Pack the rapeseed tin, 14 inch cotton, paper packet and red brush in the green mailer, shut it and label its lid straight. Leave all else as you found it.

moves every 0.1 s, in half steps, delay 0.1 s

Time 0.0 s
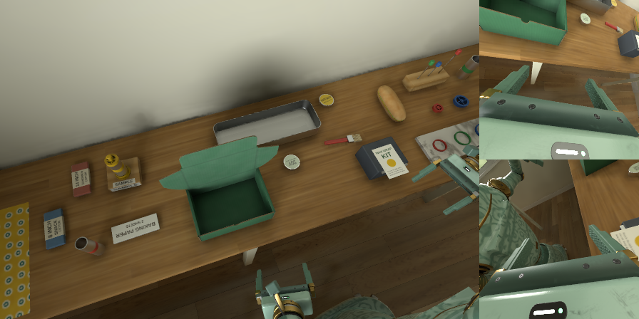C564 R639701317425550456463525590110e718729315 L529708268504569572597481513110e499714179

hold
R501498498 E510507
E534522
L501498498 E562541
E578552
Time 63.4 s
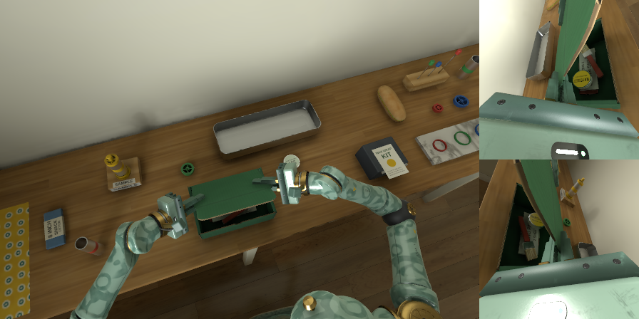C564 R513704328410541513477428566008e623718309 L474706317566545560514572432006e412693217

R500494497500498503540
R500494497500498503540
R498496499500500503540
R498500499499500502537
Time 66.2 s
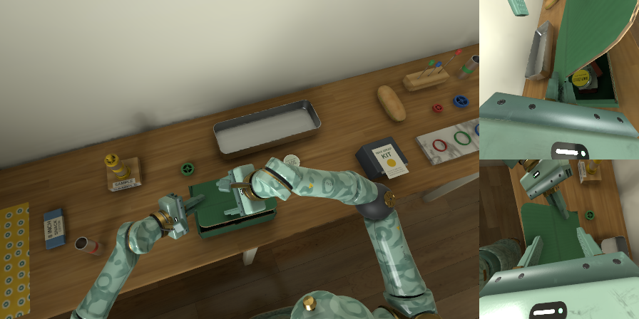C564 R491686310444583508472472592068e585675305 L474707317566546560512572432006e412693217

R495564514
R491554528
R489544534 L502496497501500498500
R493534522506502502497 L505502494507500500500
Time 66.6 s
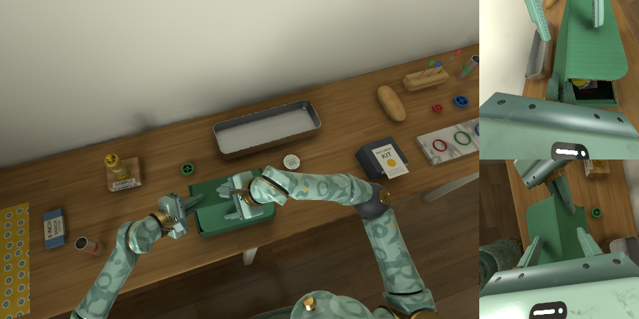C564 R490697311444583507471473592068e586682308 L474707317565546560512572431006e412693217

R498530506512502504500 L506510489515500504500
R502528494515500507500 L505516486521500506500
R503530492516500505500 L507520485524502505500
R503532492516500505500 L507522485525502507500
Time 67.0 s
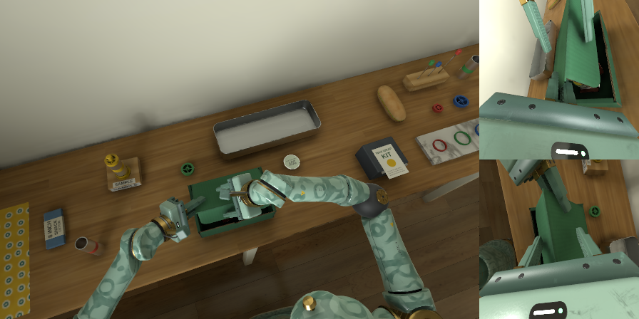C564 R490703313442581512472467590065e588686309 L474709316563541566510579440006e411695213

R503532492516500505500 L507522485524502508500
R503528492514500505500 L505522486520502507500
R504524495512500504500 L504518488516502505500
R501514498 L503512492509502504500
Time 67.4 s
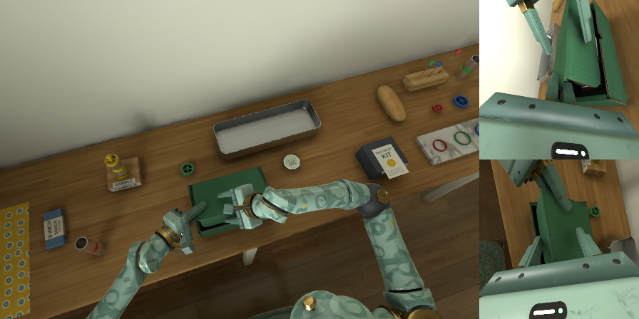C564 R490710311440577521474457586065e591691311 L475714313561530573505591458006e411699207

R502506501 L502506494502502501500
hold
hold
R510498493494500498505 L504506495496502499510
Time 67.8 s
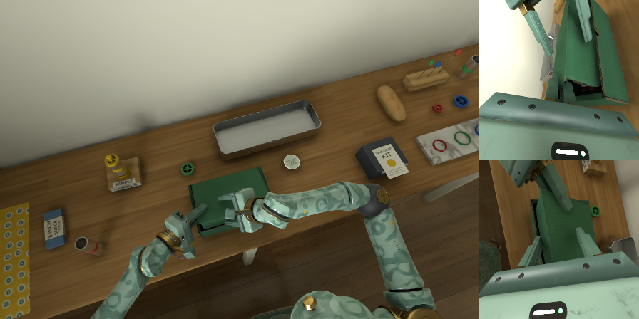C564 R491712310439577522474455585065e591691311 L475715313561528574504592462006e411699206

R519496482488500496509 L503510492496502499519
R523496477485500496500 L503514492
R520496477485500496500 L500508493
R511498486 L489500482500500500500
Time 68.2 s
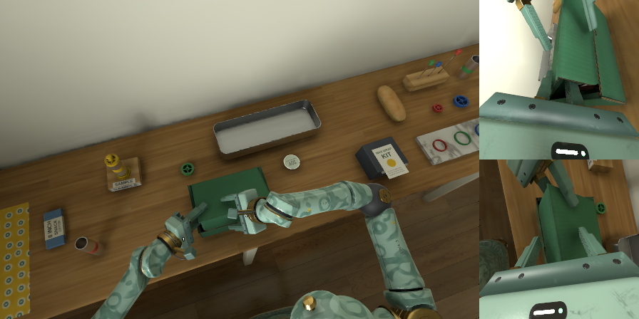C564 R494711307441580515473463589074e593691311 L476716312562529573504592460025e411700206

L473492469
L463486462
R501498498 L465484461
L468486463
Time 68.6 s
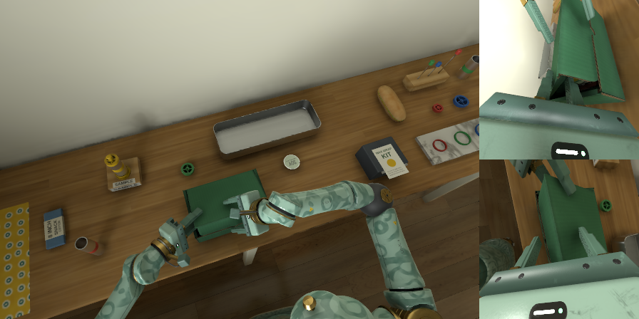C564 R495711306442580513473465590074e594691311 L470715306561529573504592460025e412700196

L471488468
L482492481
L493496492
hold
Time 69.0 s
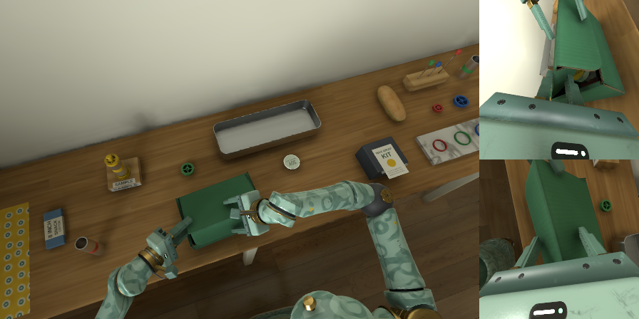C564 R495711305442580513473465590075e594691311 L465713300561529573504592460025e413700190

hold
R500490497503490500490 L500492503494500498500
R498482496506482502490 L499488504490500497500
R494482501508484503500 L499488504491500496500
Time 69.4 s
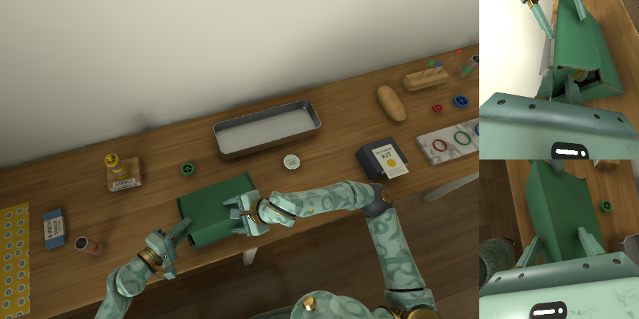C564 R495710305442580512470465589065e594690311 L465712300562530573504591459025e413700190

R488486509508492503500 L500492500492500497500
R484492511506498502500 L500496500
R486500509506500502500 L501500498500500500500
R491510506506500502500 L502508497510500503500
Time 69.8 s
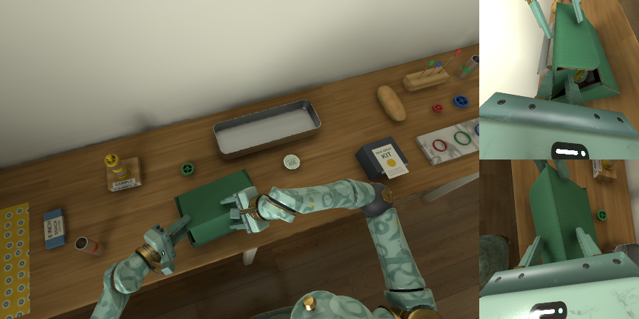C564 R493707307439579512465460585065e592689311 L465711301562533571506588454025e412699192

R497518500506500502500 L503516492518500506500
R502520494505500504500e505522504 L503520492520500507500
R503516492 L503518492517500508500
R504510495502500501500
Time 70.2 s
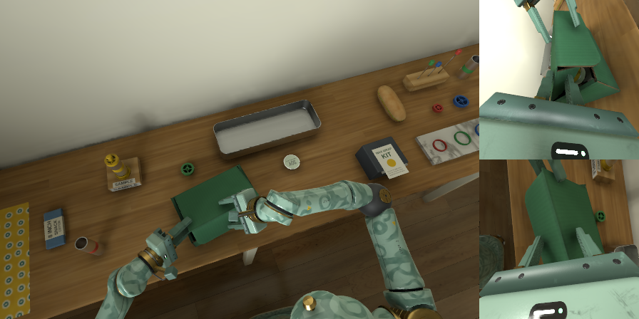C564 R492710307438577514465457583065e593692311 L465714300561528574503593463025e413700189

L501502498503500502500
L501500498
hold
hold
hold
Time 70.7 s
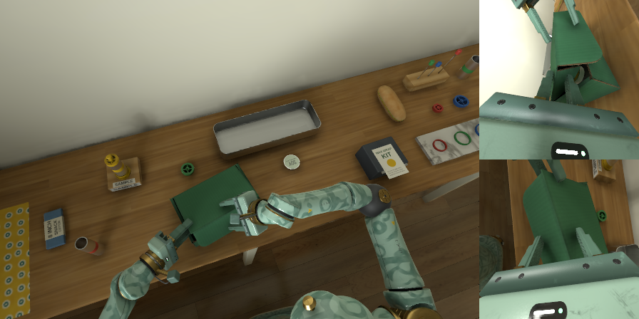C564 R492712306438577515465456583065e593693311 L465715300560526576501594467025e413700188

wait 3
L502496501501498496490
L503492502500496490490
L503490502500494487491
L502488504500494487500
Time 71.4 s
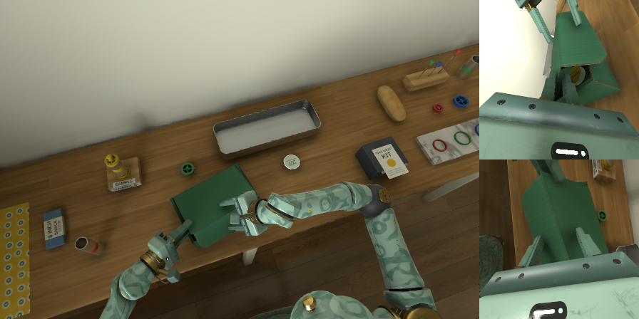C564 R492712306438577515465456583065e593693311 L465714300560524576505594467015e413700188

hold
L502496501502500497500
R500502500
L501498498500500500495
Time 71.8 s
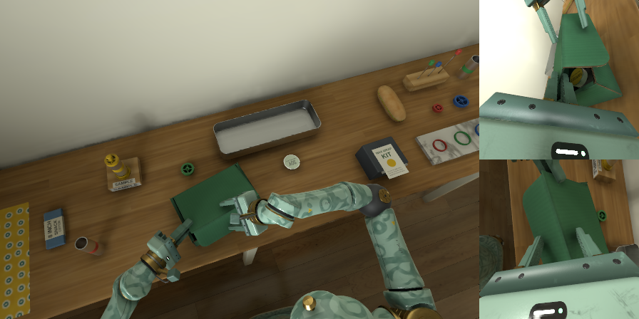C564 R492712306438577515465456583065e593693311 L466713301559520578511594468008e413700188

hold
hold
hold
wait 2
R493494492500494500500 L506494502497504498500
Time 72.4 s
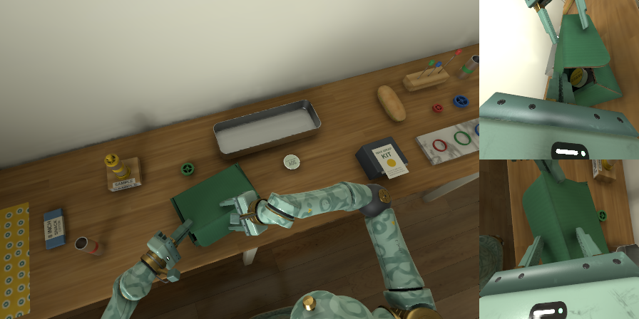C564 R492712306438577515465456583065e593693311 L466713301559520578511594468004e413700188

R485488486500488500500 L509490504494508495500
R481484485500490500500 L514486508491512496500
R481484488 L516486509491514496500
R484482491497504500500 L517484511489514494500
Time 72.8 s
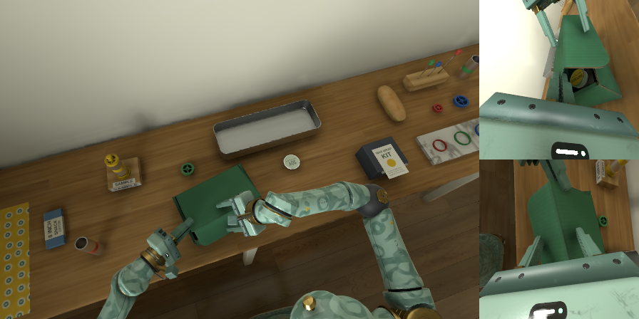C564 R490710304438578510460457581065e590691311 L467711302564522573512592462004e412700193

R486482492496510499500 L517484511488514493500
R486484495496514499500 L519484512488514493500
R488486496498514499500 L517484513489512494500
R491488498498512499500 L516486512491512496500
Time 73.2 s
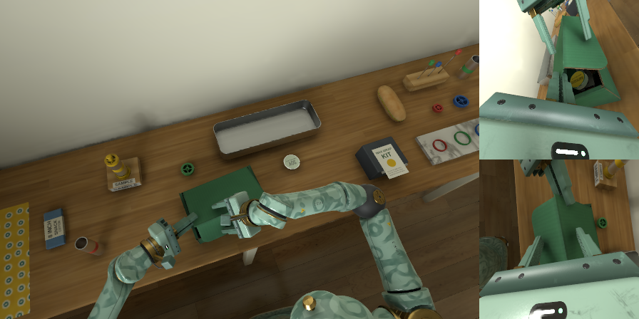C564 R487707303439578512464460584065e587688309 L470709304571525566511588454004e411699199

R493488500497510500500 L514488508492510497500
L509492504495506496500
hold
R500500500
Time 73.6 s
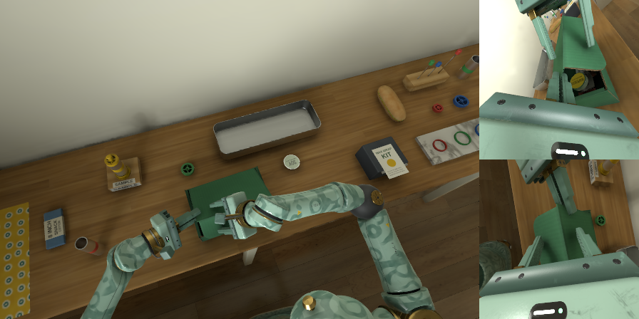C564 R486704303440579514470461587065e584686308 L472707307576527559510585448004e411699205

hold
R499500502
R497504510502498501500
R496510522502496501500
R493512530503498500500
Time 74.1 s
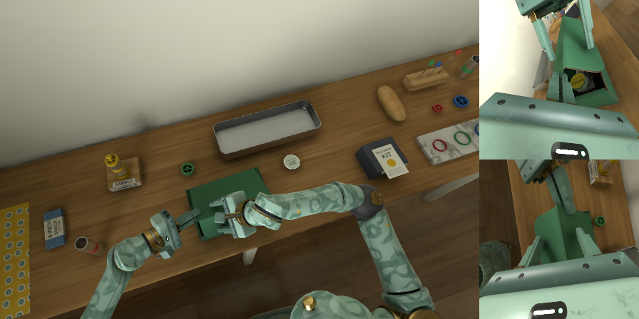C564 R485705304440579514469461587065e584686308 L472707307576527559511584448004e411699205

R493508530504498501500
R495502519
hold
hold
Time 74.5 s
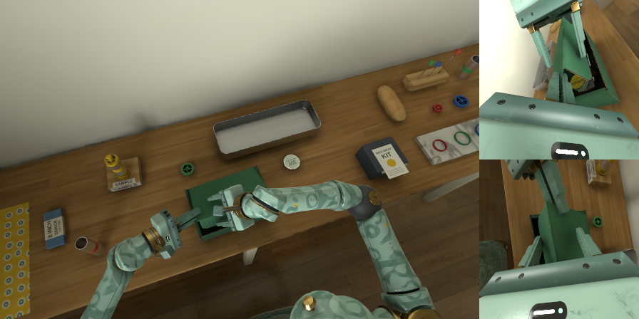C564 R484707308440579514468460586065e584688309 L472707307576527560511585448004e411699205

hold
R503508500504500501500 L503506492508502503500
R504516498506498502500 L504514488515502507500
R505520496506498502500 L505520486520502507500
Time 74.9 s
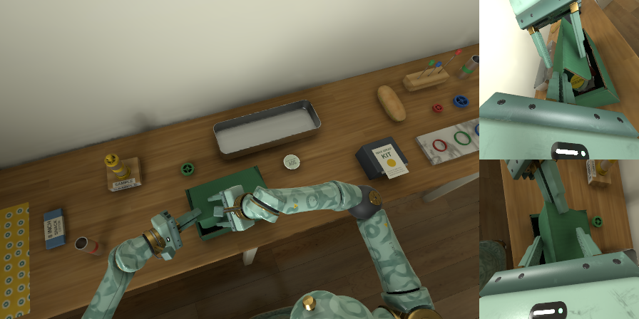C564 R484709308439578515468459585065e585689309 L472708306575525561509588453004e411699203

R505520494506498502500 L504522488520502507500
R505516494 L504522488520502507500
R505510494502500501505 L503520490515502507500
R514504488497500498500 L503512492509502504500
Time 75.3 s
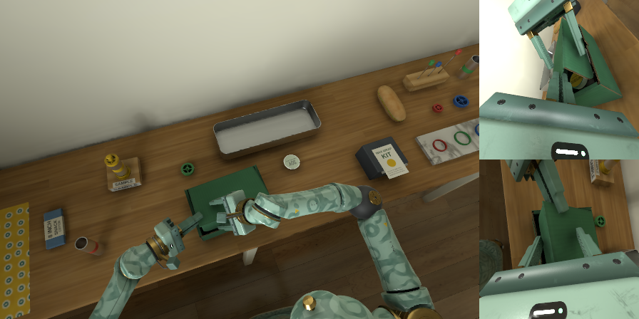C564 R485713307438577516467457584070e586692310 L473712304574520564505594465004e411700200

R523502480491500496504 L502506494
R528500476488500496500 L501502496
R525500477488500496500
R517498485492500497500
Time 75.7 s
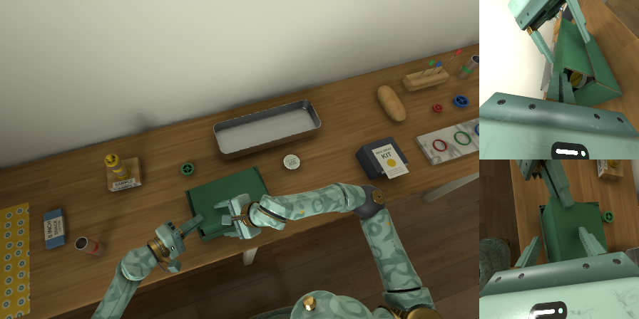C564 R490713302440580510466464587074e589692311 L473713304574520564504594466004e411700199

R505498494497500498500
R501500498
hold
L500498500502500501532
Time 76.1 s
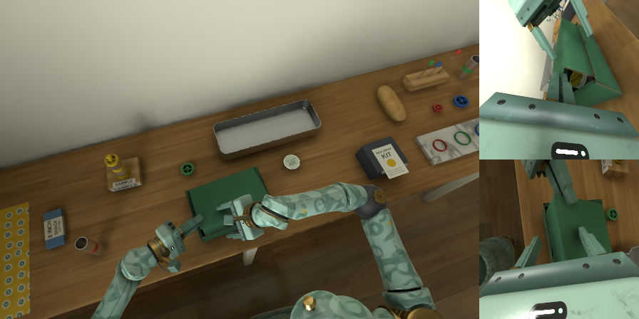C564 R491713302441580509466466588075e590692311 L473713304574520564504594466004e411700199

R501502498 L500502497
L501506496
R501504498 L501504496
L497500498
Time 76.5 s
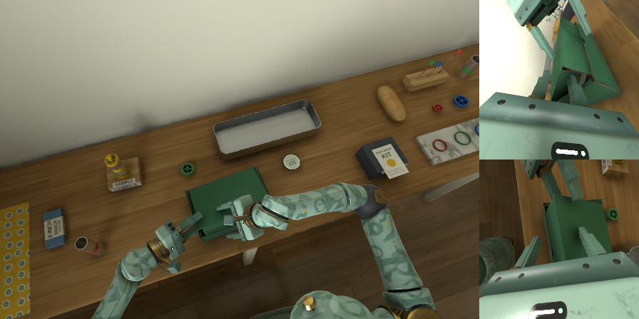C564 R491713302441580509466465587075e590692311 L473714303574520564503594467036e411700199

R501502498 L482496491
L465496486
L461496482
L462496484
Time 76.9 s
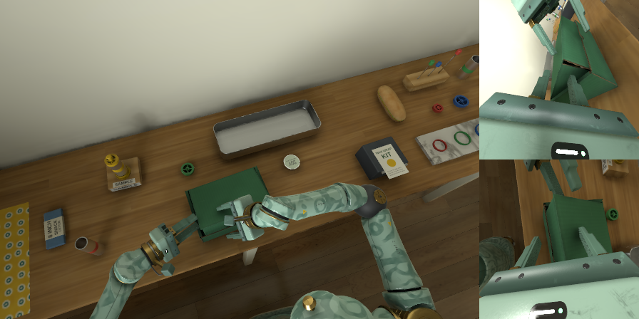C564 R491713302441580509466465587075e590692311 L468714301574520564504594466036e412700196

L477496490
hold
hold
L501498498
